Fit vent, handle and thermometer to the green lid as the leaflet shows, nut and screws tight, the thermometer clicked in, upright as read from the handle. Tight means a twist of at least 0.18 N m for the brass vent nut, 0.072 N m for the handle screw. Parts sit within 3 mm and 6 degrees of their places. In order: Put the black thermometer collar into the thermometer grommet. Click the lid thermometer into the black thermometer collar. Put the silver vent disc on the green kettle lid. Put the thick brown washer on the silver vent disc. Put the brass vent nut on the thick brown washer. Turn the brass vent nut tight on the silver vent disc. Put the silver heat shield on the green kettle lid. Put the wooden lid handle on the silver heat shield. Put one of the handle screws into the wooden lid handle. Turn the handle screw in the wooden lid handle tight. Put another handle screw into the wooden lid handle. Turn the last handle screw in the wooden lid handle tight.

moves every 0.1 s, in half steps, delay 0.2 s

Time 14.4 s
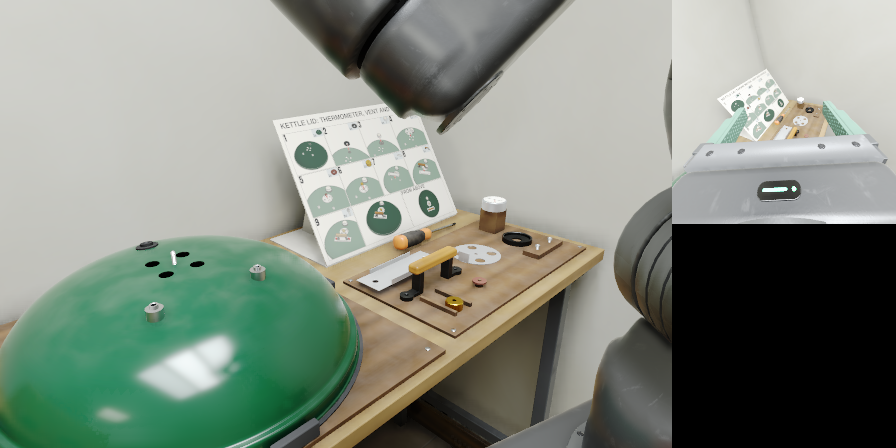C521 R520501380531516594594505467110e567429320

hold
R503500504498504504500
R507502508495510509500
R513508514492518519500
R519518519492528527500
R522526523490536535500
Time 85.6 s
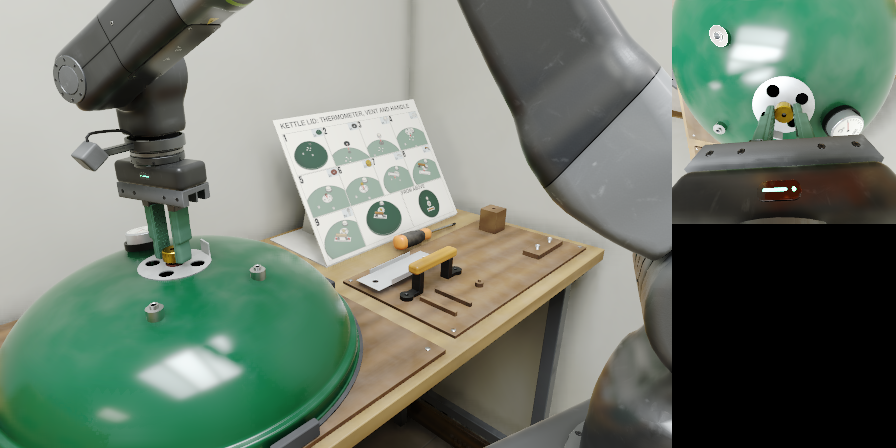C521 R444566395500600499416500554026e504454349

R504498500501602498500
R504498500501602498500
R504498500501596498510
R504498500501560498509
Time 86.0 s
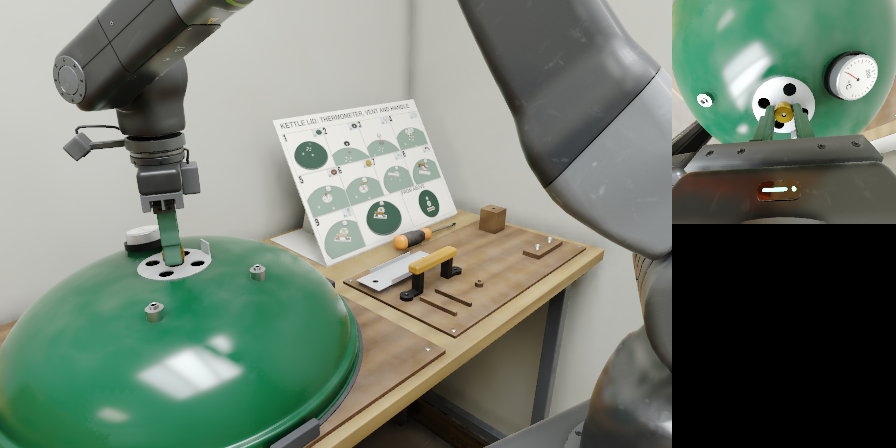C521 R444566395500600500478500598026e504454349

R504498500500520500500
hold
hold
hold
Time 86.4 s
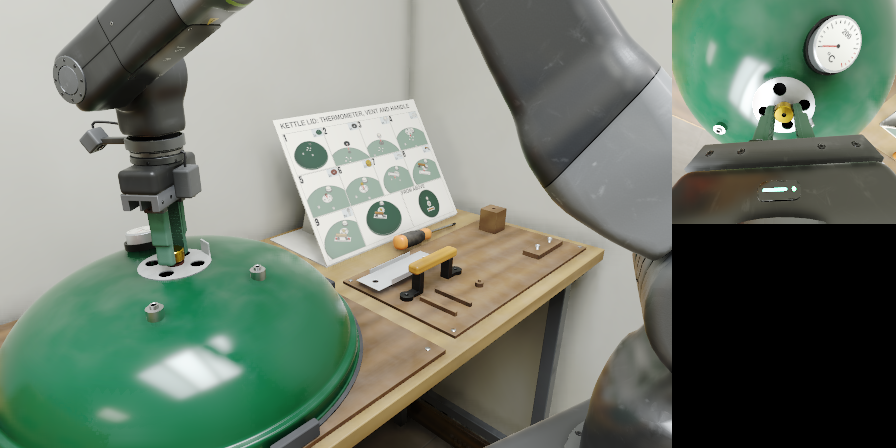C521 R444566395500600500515500599035e504454349

R501498498500492500500
R501498498500456500500
R503498499500418500500
R503498499500400500500
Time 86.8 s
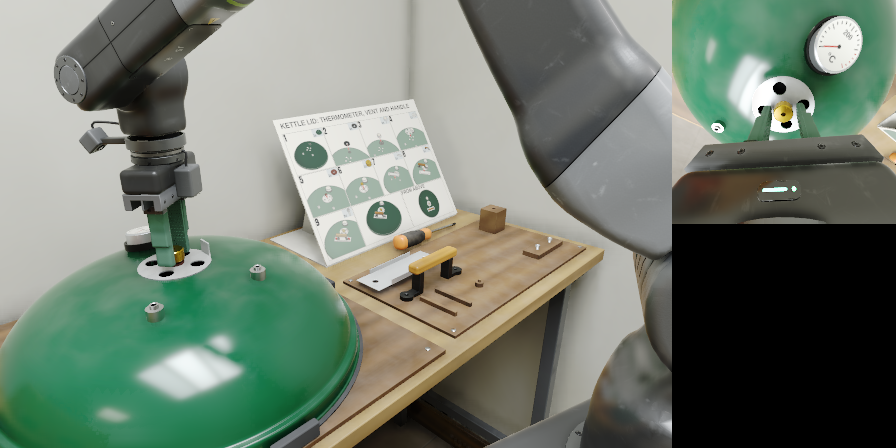C521 R444566396500600500508500600035e504454349

R503498499500398500500
R503498499499398502500
R503498499499398502500
R503498499500398500500
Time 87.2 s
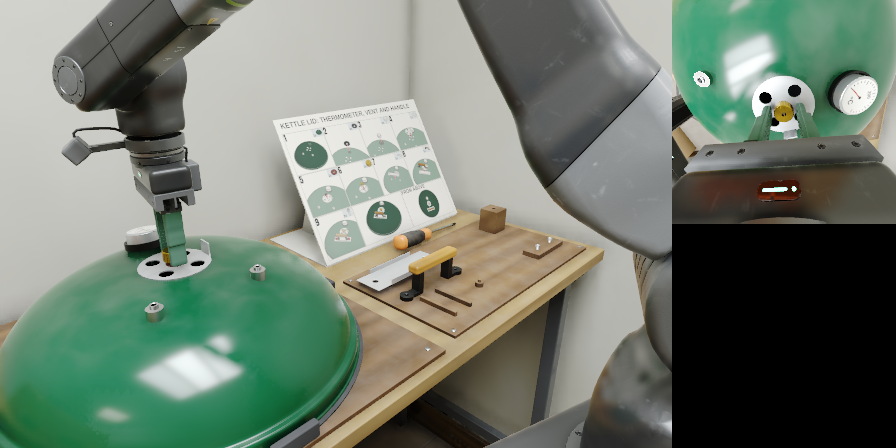C521 R444566395500600500438500578035e504454349

R503498499500398500500
R503498499498396499500
R503498499500396500500
R503500499499398502500
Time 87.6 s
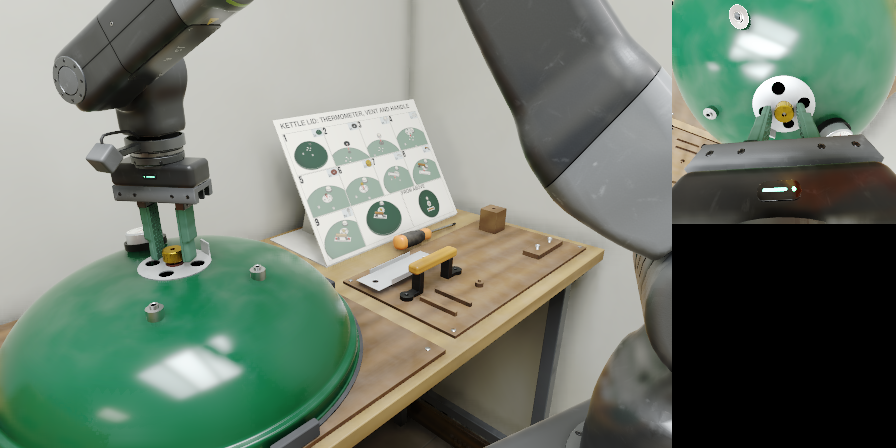C521 R444566395500600500401500511035e504454349

R503498499499398502500
R503498499500398500500
R503498499500398500500
R503498499500398500500
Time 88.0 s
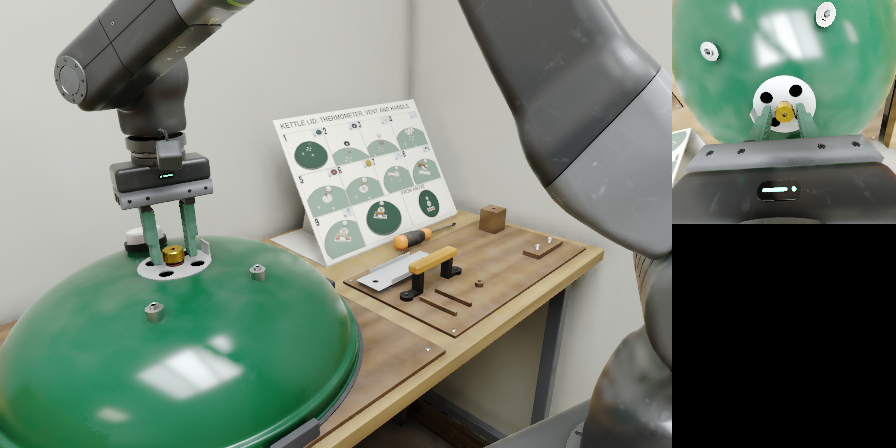C521 R444566396500600500422500437035e504454349

R503498499500398500500
R501498498500396500500
R503498499499396502500
R503498499499398502500
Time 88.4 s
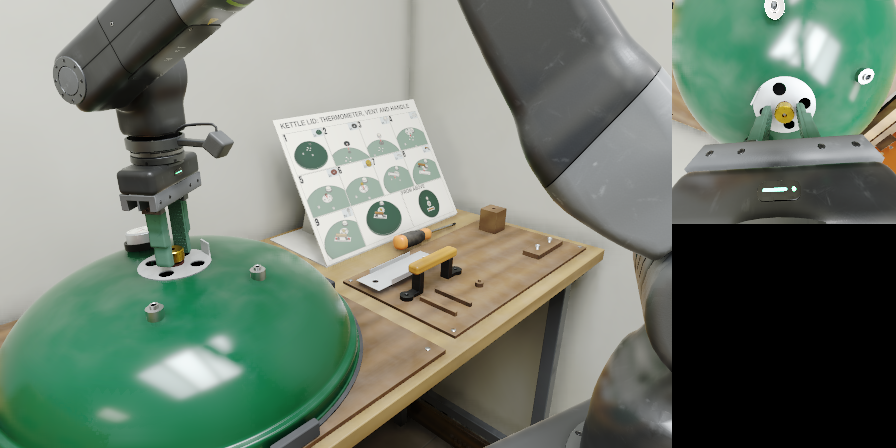C521 R444566395500600500489500401035e504454349

R503498499500398500500
R503498499500398500500
R503498499500398500500
R503498499500398500500
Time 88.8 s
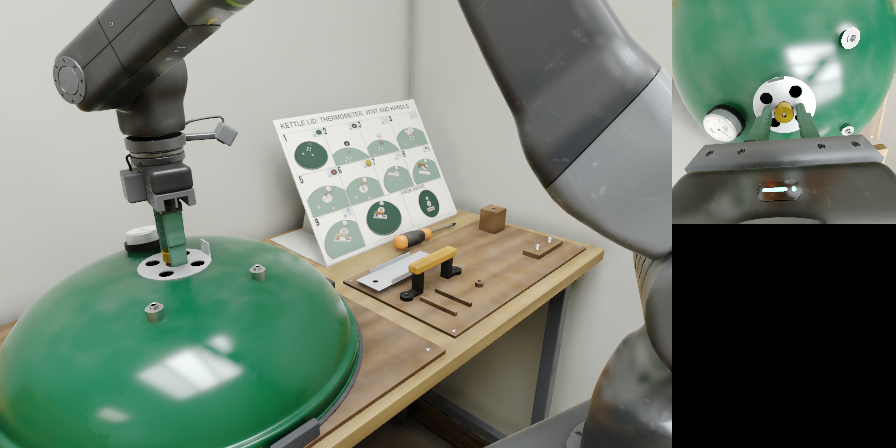C521 R444566395500600500563500422035e504454349

R503498499499398502500
R503498499499398502500
R503498499500404500465
R503498499500440500500
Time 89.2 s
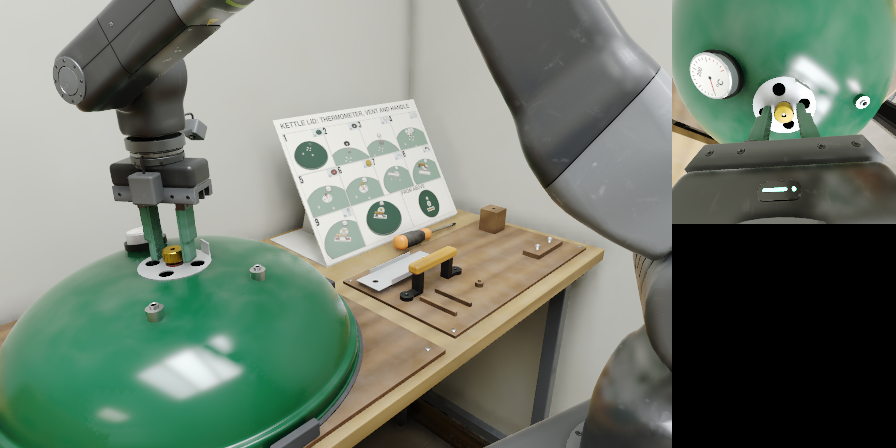C521 R444566395500600500599500489035e504454349

hold
hold
R503498499500500500500
hold
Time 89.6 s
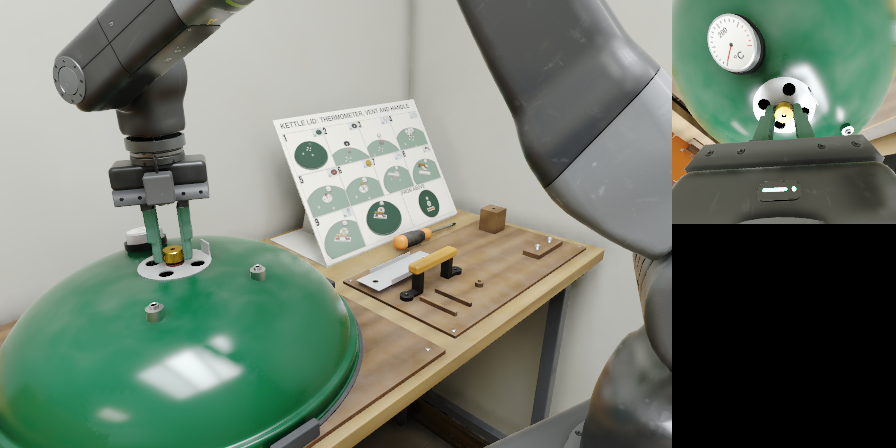C521 R444566395500600500597500525026e504454349

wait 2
R503498499500544500500
R503498499500588500500
R503498499500602500500
R503498499501602498500
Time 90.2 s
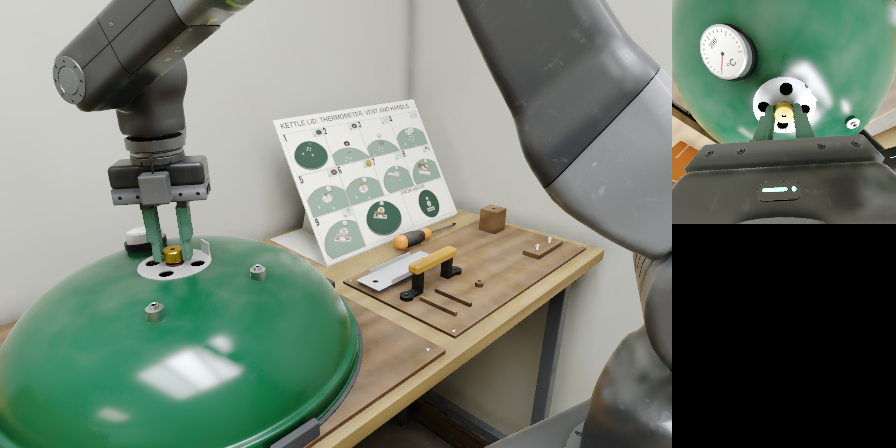C521 R444566395500600499600500503026e504454349

R503498499501602498500
R503498499501602498500
R503498499501602498500
R503498499501602498500
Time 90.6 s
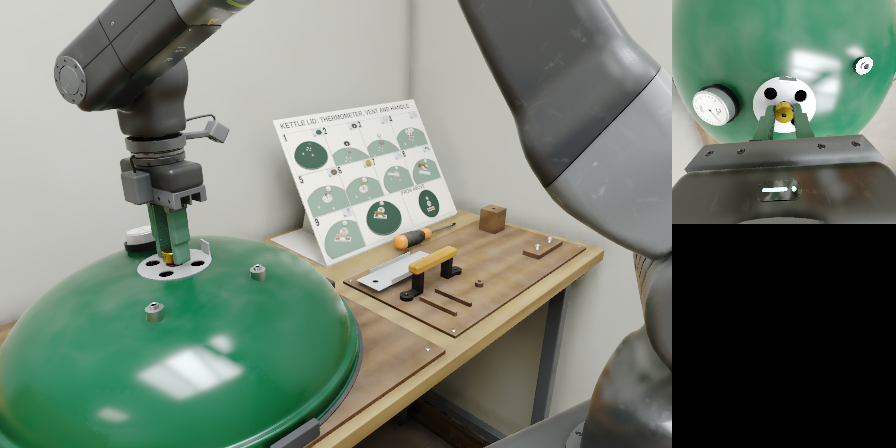C521 R444566395500600499573500431026e504454349

R503498499501604498500
R503498499501604498500
R503498499500602500500
R503498499500602500500
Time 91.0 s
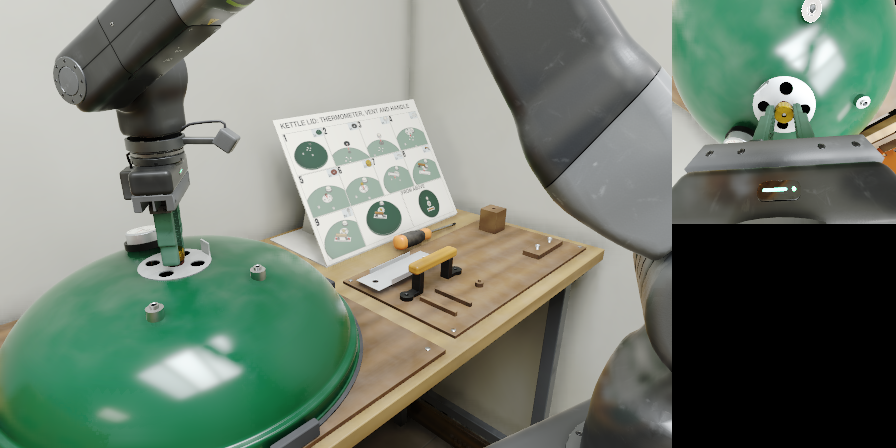C521 R444566395500600500502500400026e504454349

R503498499500602500500
R503498499501602498500
R503498499501604498500
R503498499501604498500
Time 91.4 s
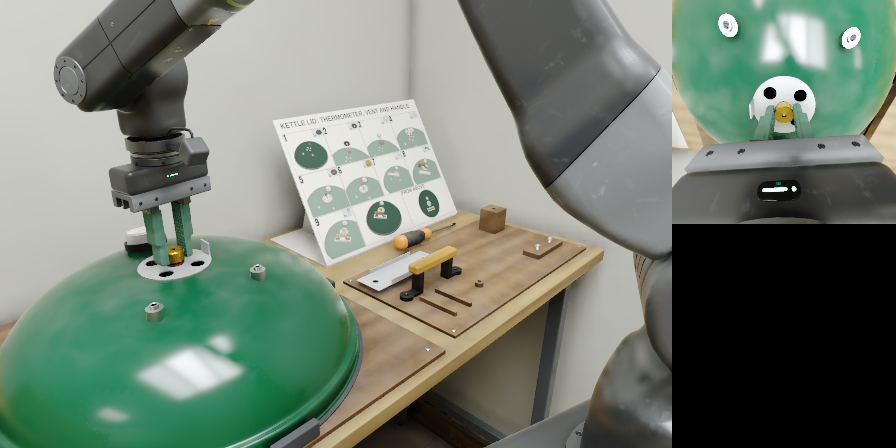C521 R444566395500600499431500427026e504454349

R504498502501602498500
R504498502501602498500
R504498500501602498500
R504498500501602498500
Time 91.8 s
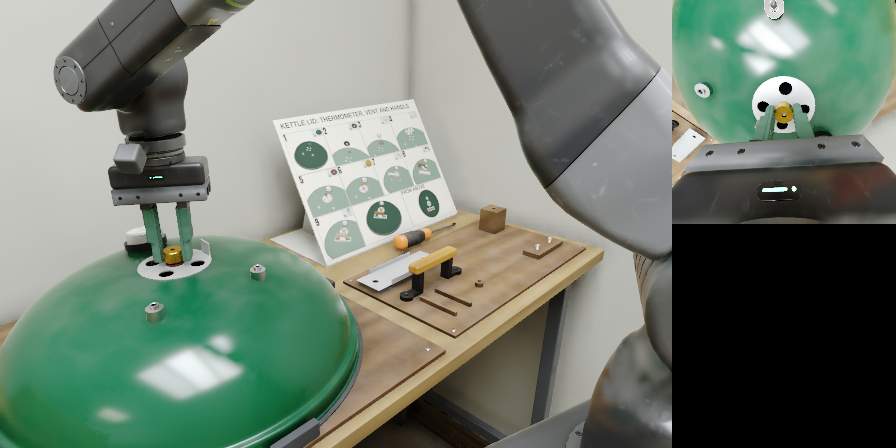C521 R444566395500600499400500498026e504454349

R504498500501604498500
R504498500501604498500
R504498500501602498500
R504498500499602497500
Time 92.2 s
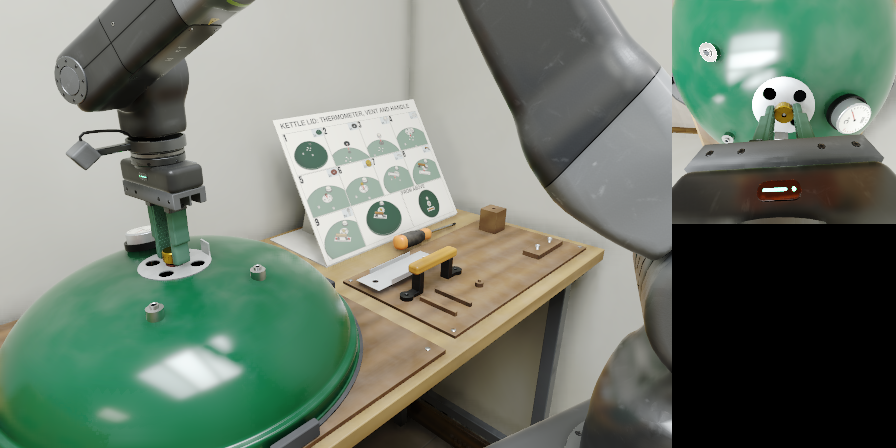C521 R444566395499600499428500570026e504454349

R504498500499602497500
R504498500499596497510
R504498500499560497500
hold
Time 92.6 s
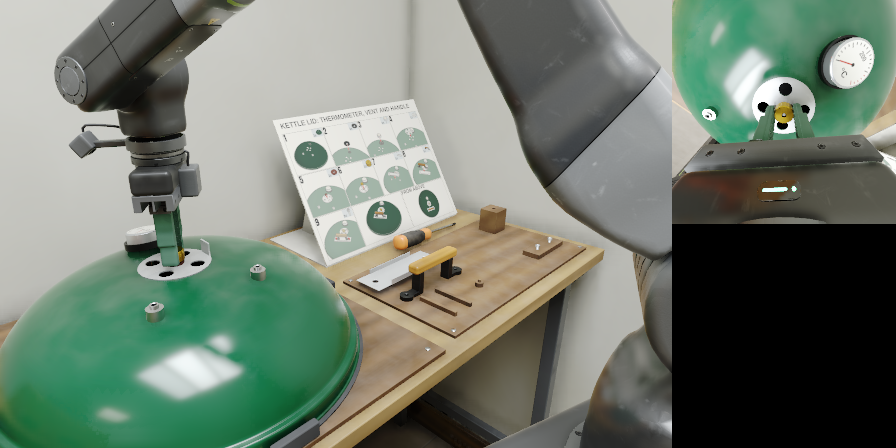C521 R444566395499600500497500600026e504454349

hold
R501498498500492500500
R501498498500456500500
R503498499500418500500
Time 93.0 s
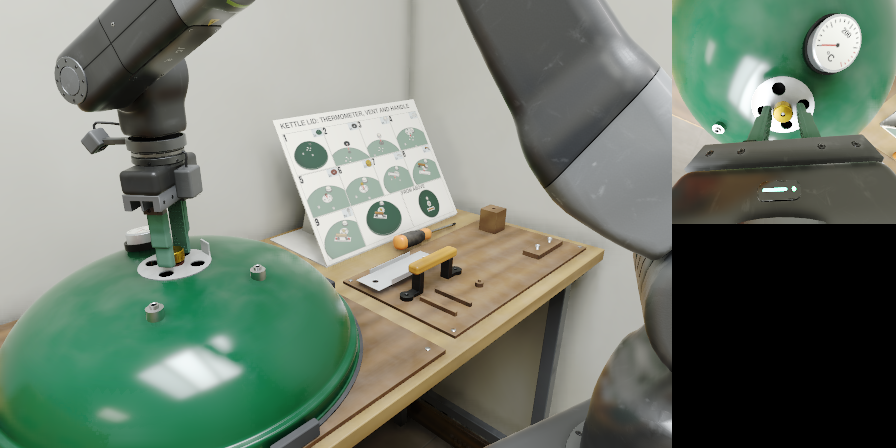C521 R444566396500600499514501599036e504454349

R503498499500400500500
R503498499499398502500
R503498499499398502500
R503498499500398500500
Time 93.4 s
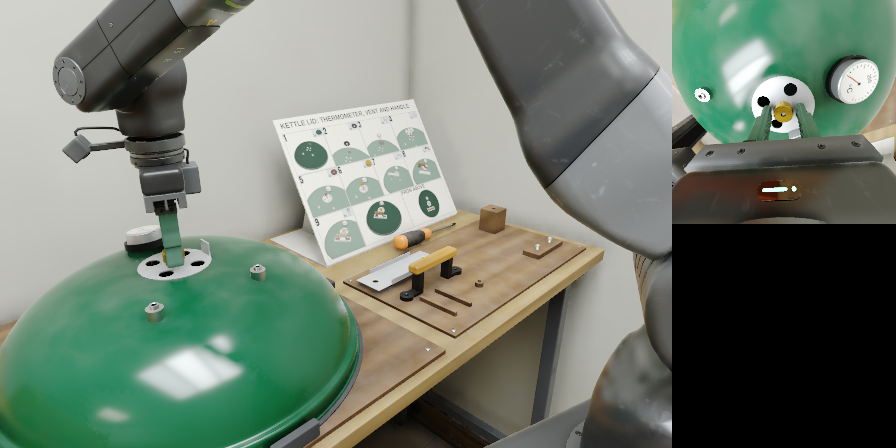C521 R444566396501600500454501589036e504454349

R503498499500398500500
R503498499499396502500
R503498499499396502500
R503498499500398500500
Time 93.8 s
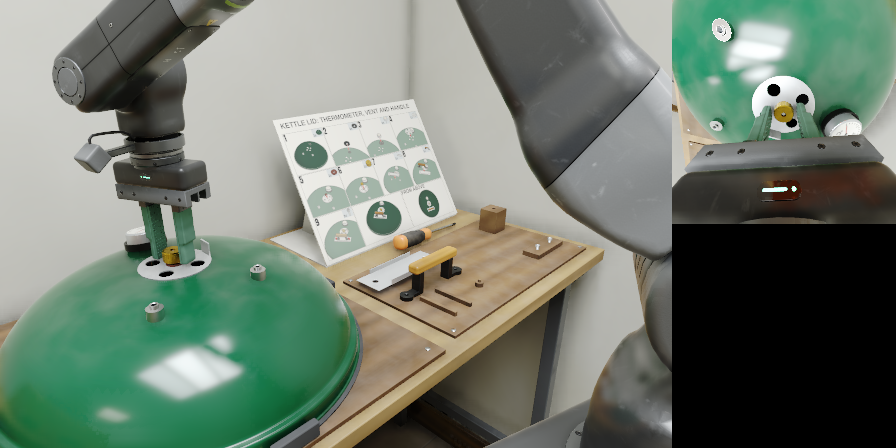C521 R444566396500600500405500531036e504454349

R503498499500398500500
R503498499500398500500
R503498499500398500500
R503498499499398502500
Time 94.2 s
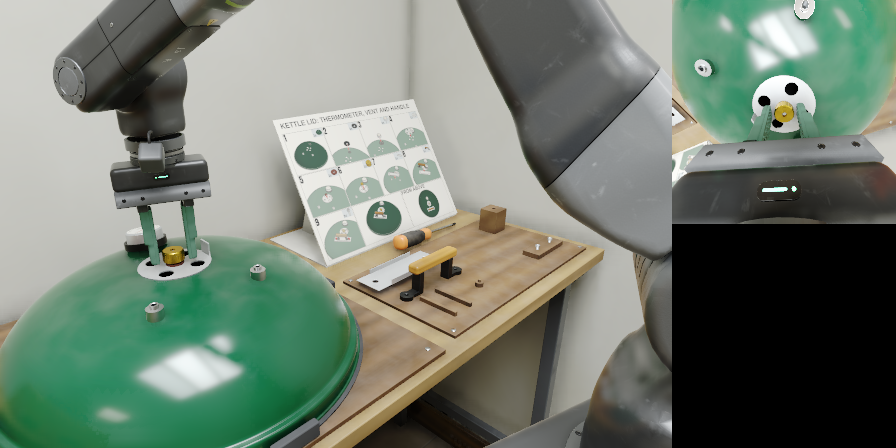C521 R444566396500600500411500454036e504454349

R503498499499398502500
R503498499500398500500
R501498498500396500500
R503498499500396500500
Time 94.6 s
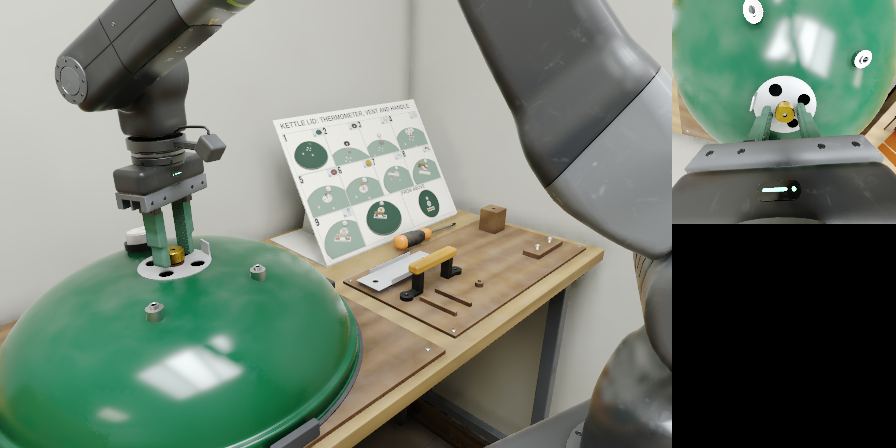C521 R444566396500600500470500405036e504454349

R503498499500398500500
R503498499500398500500
R503498499499398502500
R503498499499398502500
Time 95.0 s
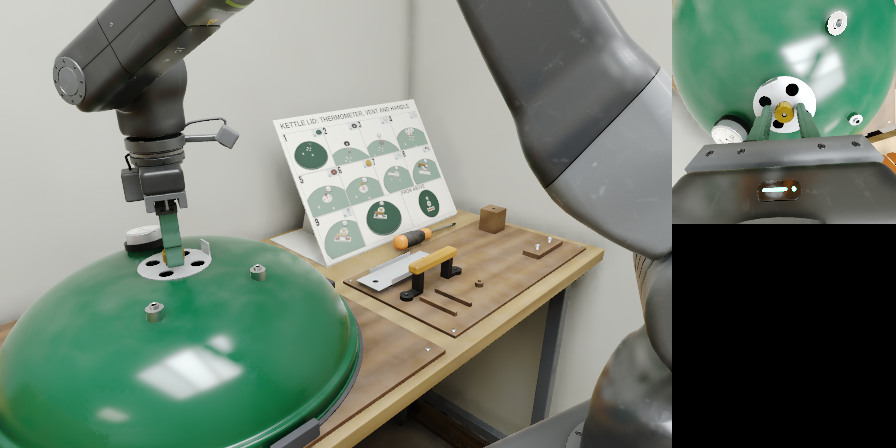C521 R444566396500600500546500411036e504454349

R503498499500398500500
R503498499500398500500
R503498499500398500500
R503498499499404502465
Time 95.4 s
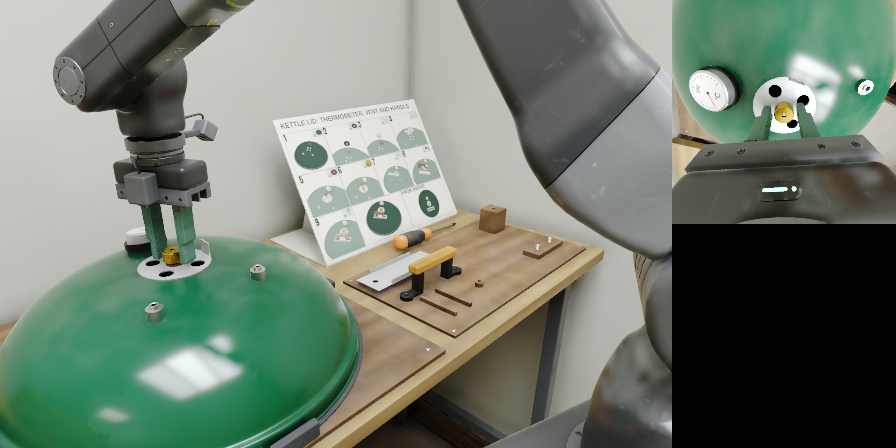C521 R444566396501600500595499470036e504454349

R503498499499440502500
R503498499500480500500
hold
hold
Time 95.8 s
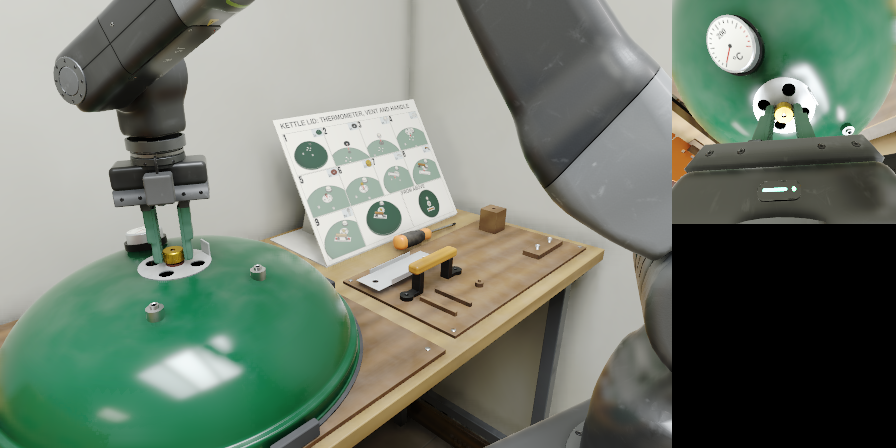C521 R444566396500600500597500526026e504454349

hold
R503498499500544500500
R503498499500588500500
R503498499501602498500
R503498499501602498500
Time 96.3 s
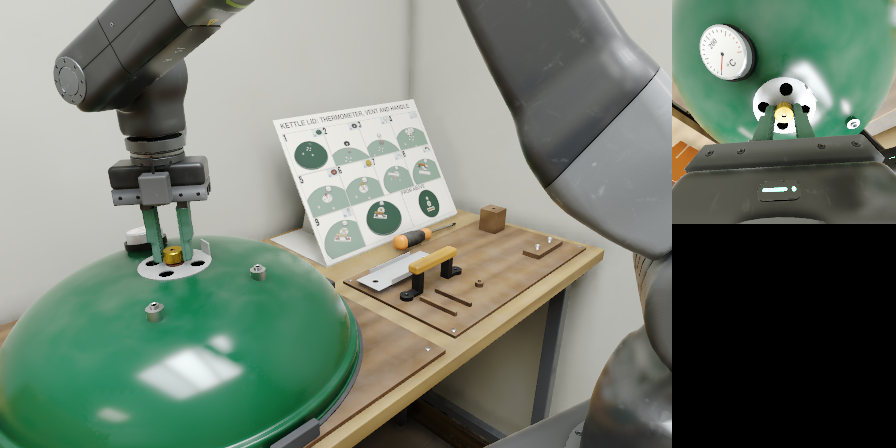C521 R444566396500600499600500503026e504454349

R503498499501602498500
R503498499501602498500
R503498499500602500500
R503498499500602500500
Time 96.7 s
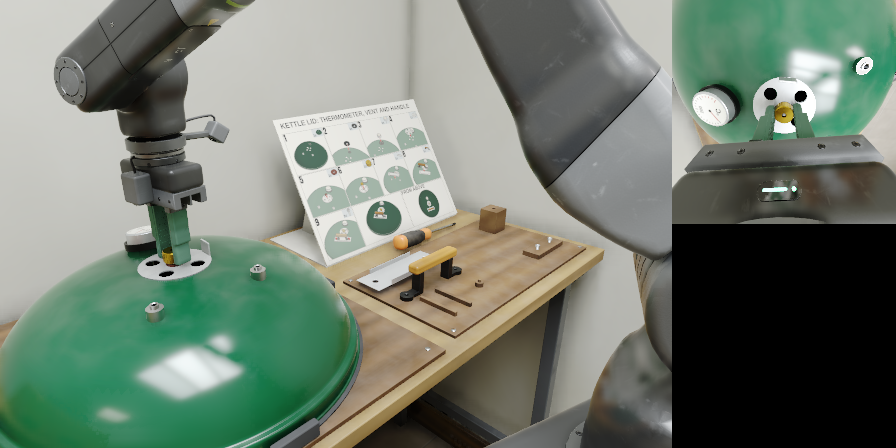C521 R444566395500600500573500431026e504454349

R503498499500604500500
R503498499500604500500
R503498499501602498500
R503498499501602498500
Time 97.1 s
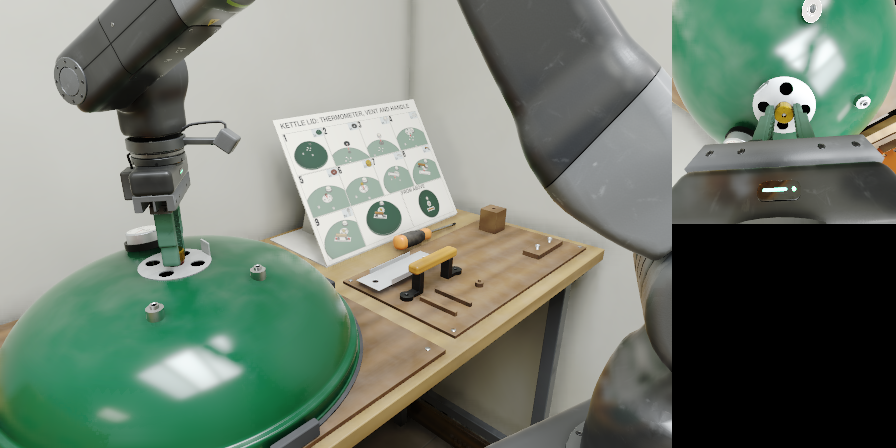C521 R444566395500600499502499400026e504454349

R502498501500602500500
R502498501502602501500
R502498501503604499500
R502498501501604498500
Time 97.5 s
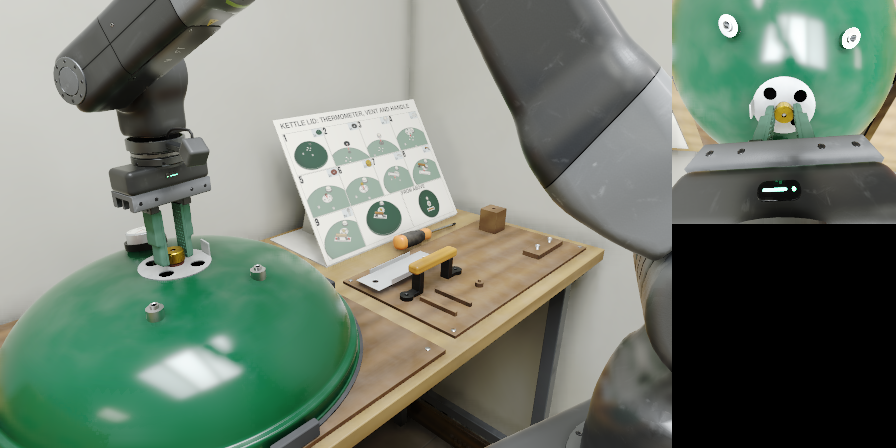C521 R444566395500600499431500427026e504454349

R502498501501602498500
R502498501501602498500
R504498502503602499500
R504498502503602499500
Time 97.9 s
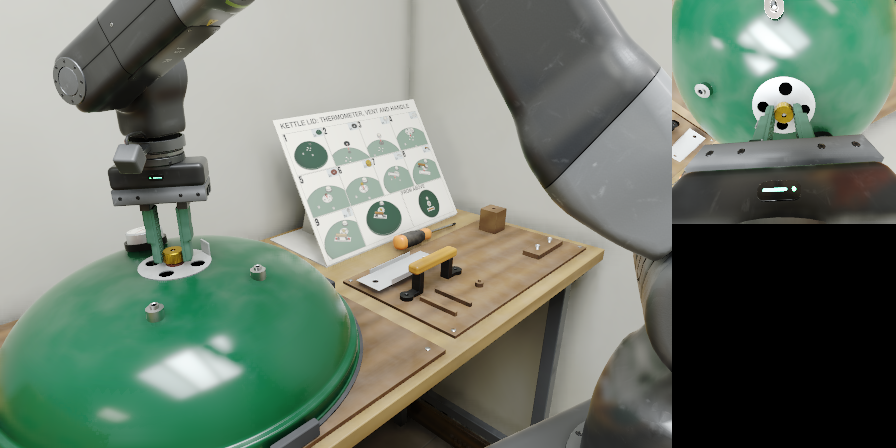C521 R444566395500600499400500498026e504454349

R504498502501604498500
R504498500501604498500
R504498500501602498500
R504498500501602498500
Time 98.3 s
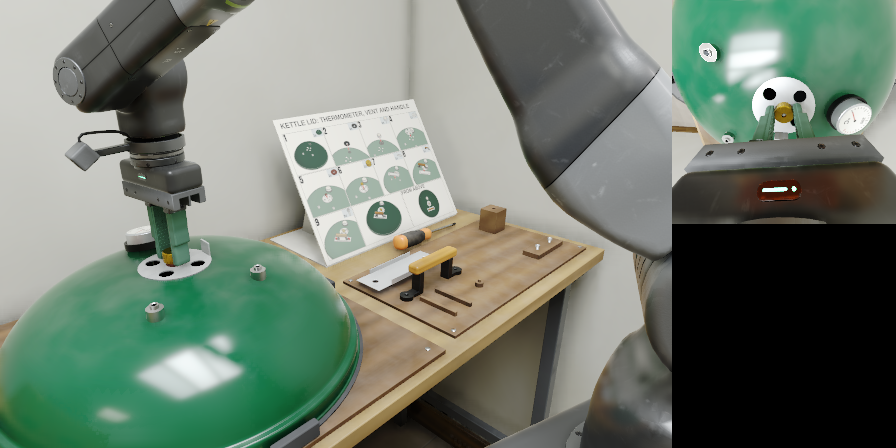C521 R444566395500600499428500570026e504454349

R504498500501602498500
R504498500501596498510
R504498500500560500509
hold
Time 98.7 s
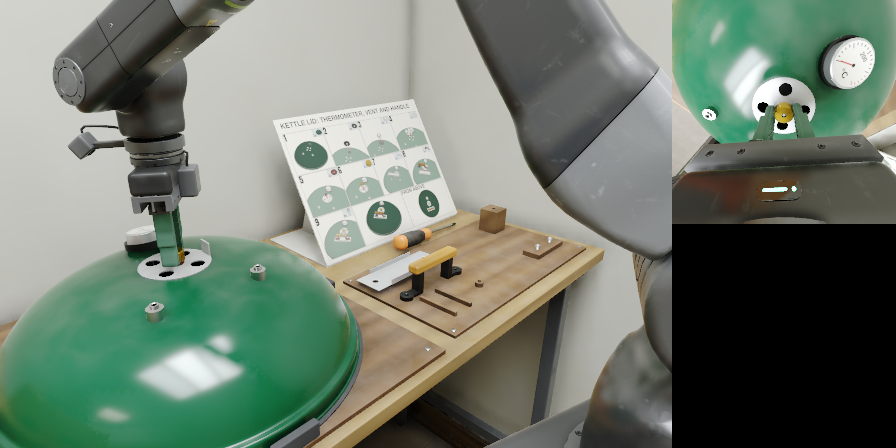C521 R444566395500600499497501600026e504454349

hold
hold
hold
R501498498500492500500
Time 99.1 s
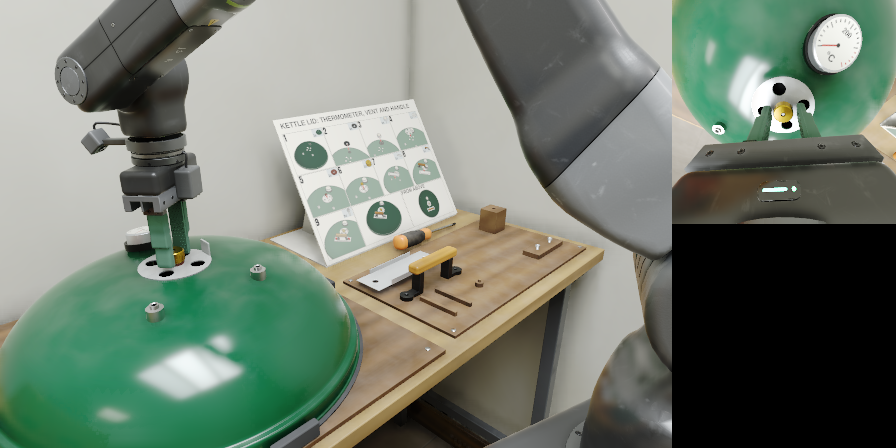C521 R444566396500600499515501599036e504454349

R503498499500456500500
R503498499500416500500
R503498499500398500500
R503498499499396502500
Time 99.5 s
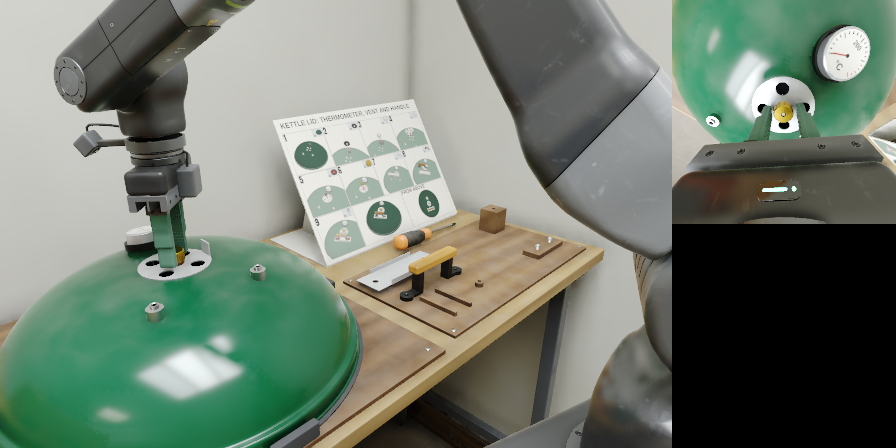C521 R444566396500600499491501600035e504454349

R503500499499396502500
R503498499500396500500
R503498499500396500500
R503498499499396502500
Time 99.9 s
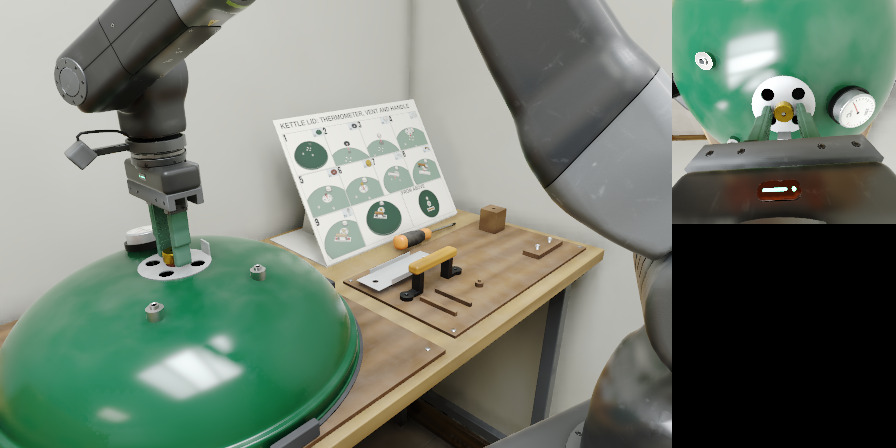C521 R444566396500600500422501563035e504454349

R503498499499396502500
R503498499500396500500
R501498498500394500500
R501498498499394502500
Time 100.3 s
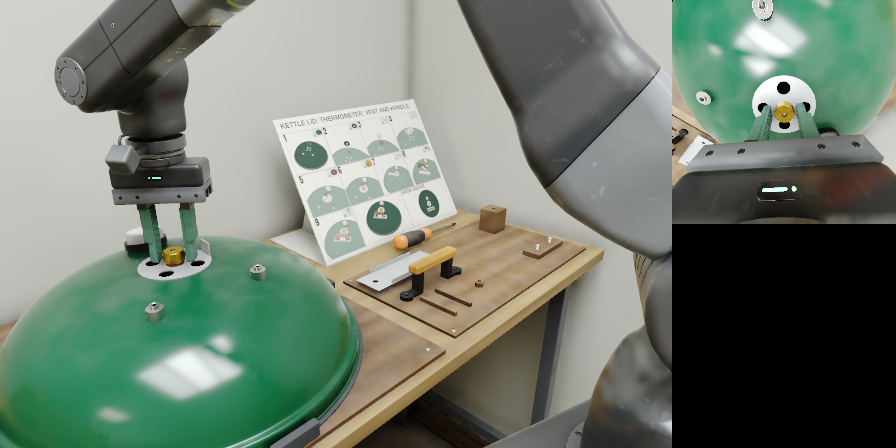C521 R444566396500600500401500488035e504454349

R503498499499396502500
R504498500500396500500
R503498499500396500500
R503498499500396500500
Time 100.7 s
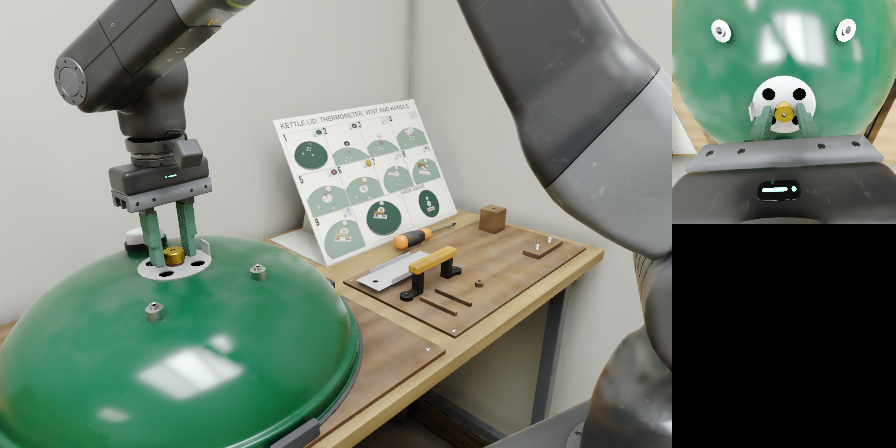C521 R444566395500600500440500420035e504454349

R503498499500396500500
R503498499500396500500
R503498499499394502500
R503498499499394502500
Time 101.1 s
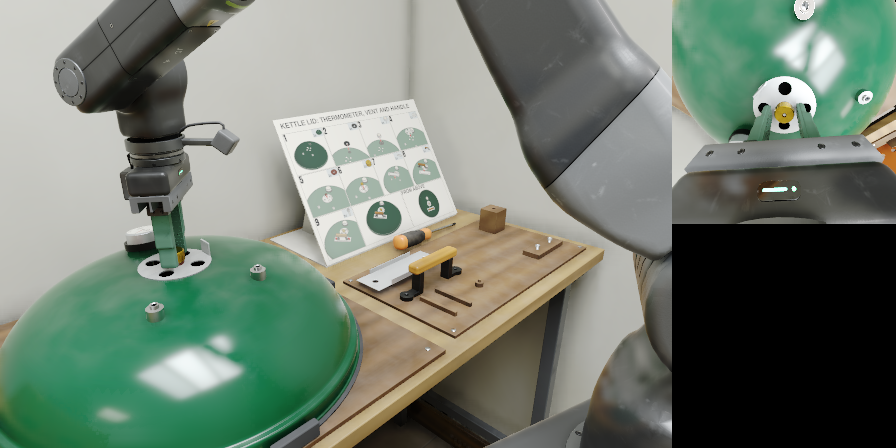C521 R444566395501600500515500401035e504454349

R503498499500396500500
R503498499500396500500
R503498499500396500500
R503498499499396502500
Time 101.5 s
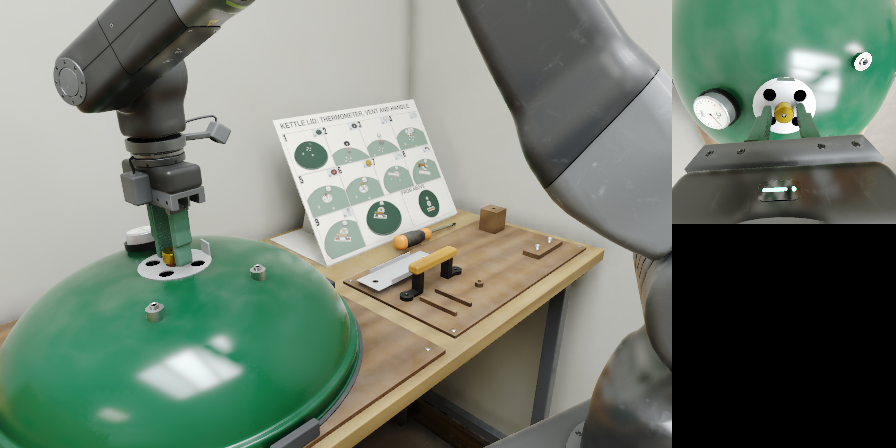C521 R444566395501600500582499443035e504454349

R503498499499396502500
R503498499500402500465
R503498499500440500500
R501498498500480500500
